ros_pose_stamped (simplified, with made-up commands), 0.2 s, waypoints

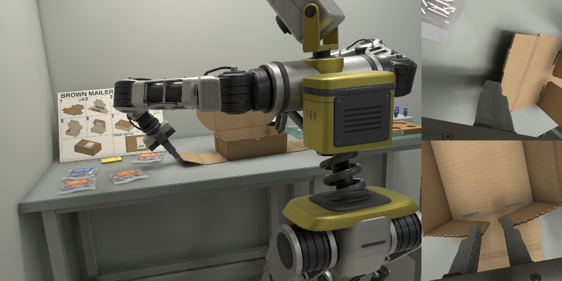R 515 -102 85, 0 21 -98, 100 2 0, 29. L 507 315 31, 1 -56 -83, 2 -83 56, 0. Base. Camera -792 494 386, 95 -23 -23, -25 -97 -7
right_pose: {position: {x: 0.5147, y: -0.1018, z: 0.0851}, orientation: {x: -0.698, y: -0.709, z: -0.074, w: 0.072}}
right_gripper: {position: 0.0290}
left_pose: {position: {x: 0.5068, y: 0.3146, z: 0.0311}, orientation: {x: 0.956, y: 0.009, z: 0.002, w: 0.294}}
left_gripper: {position: 0.0000}
base: {forward: 0.0000, left: 0.0000, turn_left: 0.000}

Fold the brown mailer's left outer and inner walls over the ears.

right_pose: {position: {x: 0.5136, y: -0.1023, z: 0.0796}, orientation: {x: -0.696, y: -0.710, z: -0.075, w: 0.071}}
right_gripper: {position: 0.0301}
left_pose: {position: {x: 0.5071, y: 0.2925, z: 0.0394}, orientation: {x: 0.920, y: 0.009, z: 0.003, w: 0.393}}
left_gripper: {position: 0.0003}
base: {forward: -0.0005, left: -0.0001, turn_left: 0.000}
